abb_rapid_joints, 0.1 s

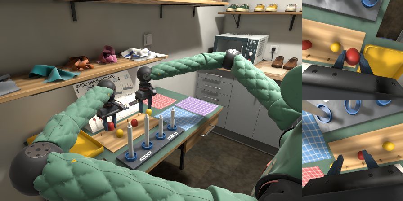R joints 114 34 -110 96 -72 82 -123, 815 -116 131, 0 0 -100, 0 100 0, 60. L joints 102 35 -97 93 -81 89 -123, 837 121 112, 1 0 -100, 0 100 0, 39. Torso joints 477. Base. Camera 114 603 645, 61 -67 -42, -74 -67 0
T_ROB_R: MoveAbsJ [113.5,33.9,-109.8,95.8,-71.6,81.9,-122.7], vmax, fine, tool0;
T_ROB_R: g_MoveTo 59.7;
T_ROB_L: MoveAbsJ [102.3,35.1,-96.5,93.0,-80.6,89.4,-122.8], vmax, fine, tool0;
T_ROB_L: g_MoveTo 39.0;
Set_torso [477.4];
Set_base [0.0,0.0,0.0];

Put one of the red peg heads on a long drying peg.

T_ROB_L: MoveAbsJ [104.2,36.2,-95.2,95.3,-78.7,91.7,-121.4], vmax, fine, tool0;
T_ROB_L: g_MoveTo 32.9;
